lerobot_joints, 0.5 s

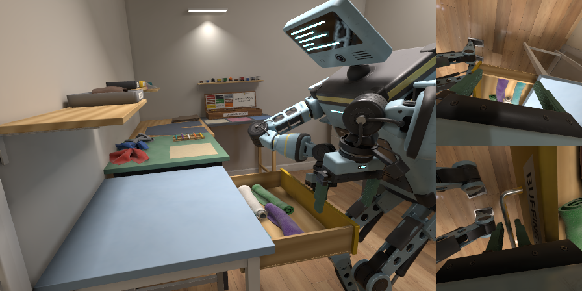R joints 101 18 -115 138 -136 87 37, 235 -47 666, 11 10 -99, 99 0 11, 24. L joints 121 76 -79 124 101 -89 -41, 416 322 880, 1 -19 -98, 100 0 1, 110. Torso joints 309. Base. Camera 776 780 1162, -17 -95 -25, -98 19 -5
{"right_j1.pos": 100.6, "right_j2.pos": 17.6, "right_j3.pos": -114.7, "right_j4.pos": 138.4, "right_j5.pos": -136.4, "right_j6.pos": 86.6, "right_j7.pos": 36.7, "right_grip.pos": 22, "left_j1.pos": 120.6, "left_j2.pos": 76.1, "left_j3.pos": -78.9, "left_j4.pos": 124.2, "left_j5.pos": 100.8, "left_j6.pos": -88.7, "left_j7.pos": -41.5, "left_grip.pos": 100, "t1.pos": 309.4, "forward.pos": 0.0, "left.pos": 0.0, "turn_left.pos": 0.0}

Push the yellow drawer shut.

{"right_j1.pos": 100.6, "right_j2.pos": 17.7, "right_j3.pos": -114.7, "right_j4.pos": 138.5, "right_j5.pos": -136.5, "right_j6.pos": 86.6, "right_j7.pos": 36.7, "right_grip.pos": 9, "left_j1.pos": 120.6, "left_j2.pos": 76.1, "left_j3.pos": -78.9, "left_j4.pos": 124.2, "left_j5.pos": 100.8, "left_j6.pos": -88.8, "left_j7.pos": -41.5, "left_grip.pos": 100, "t1.pos": 309.5, "forward.pos": 0.0, "left.pos": 0.0, "turn_left.pos": 0.0}
